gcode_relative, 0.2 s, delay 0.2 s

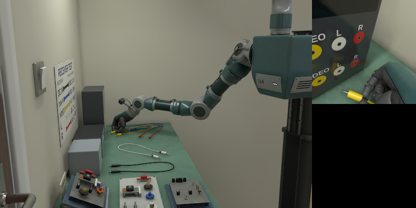R 532 -646 -3, 41 13 -90, 30 -95 0, 0, tips 17 35 107, 19 55 109, 6 44 74, -10 40 66, -21 39 60. Base. Camera 874 922 495, -34 -92 -21, -94 35 -1

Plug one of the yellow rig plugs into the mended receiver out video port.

G91 G1 X0.3 Y-0.1 Z1.2
M100 (thumb) -0.9 -1.6 3.0
M100 (index) -1.0 2.1 3.2
M100 (middle) 0.1 0.0 -1.4
M100 (ring) 0.0 0.0 -1.2
M100 (little) 0.9 0.5 -1.9
